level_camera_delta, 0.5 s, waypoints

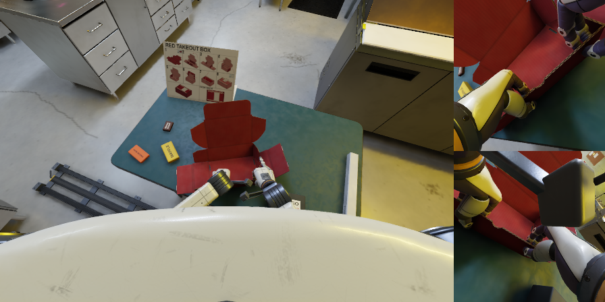R 134 749 244, -1 100 6, -11 -6 99, 0, tips 17 45 123, 21 57 122, 4 58 120, -18 147 95, -31 110 99. L -6 792 237, 0 97 -24, -1 -24 -97, 0, tips 15 -33 123, 19 -46 124, 5 -45 123, -12 -47 122, -27 -49 109. Base. Head 0 62. Camera 1563, 0 88 47, 100 0 0

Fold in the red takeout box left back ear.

R500507502500500500500t504520490i499490495m501490494r500501498l499502499 L483485496501491500543t500523500i500464499m500467501r500472501l500470500 B500500500
